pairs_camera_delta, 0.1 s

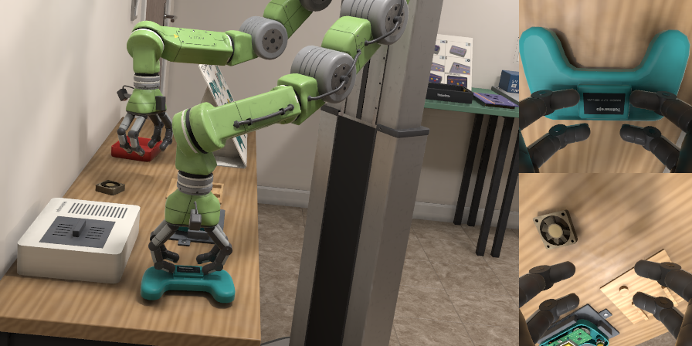R -265 -53 1688, -5 96 26, 57 -19 80, 55, tips 18 -36 136, 18 35 136, -18 36 136, -18 -36 136. L -126 168 1253, -11 94 31, -99 -7 -14, 45, tips 18 29 131, 18 -32 131, -18 -22 129, -18 22 129. Base. Camera 1380, 11 -95 -30

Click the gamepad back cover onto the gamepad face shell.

R: position x=+0 y=+0 z=+0 grip=+1 thumb thumb_x=+0 thumb_y=+0 thumb_z=+0 index index_x=+0 index_y=+0 index_z=+0 middle middle_x=+0 middle_y=+0 middle_z=+0 ring ring_x=+0 ring_y=+0 ring_z=+0 | L: position x=-1 y=-34 z=+16 rotation rx=+0.8 ry=-6.6 rz=-2.1 grip=-15 thumb thumb_x=+0 thumb_y=-4 thumb_z=-2 index index_x=+0 index_y=+7 index_z=-2 middle middle_x=+0 middle_y=+0 middle_z=+0 ring ring_x=+0 ring_y=+0 ring_z=+0 | base forward=+0 left=+0 turn_left=+0.0
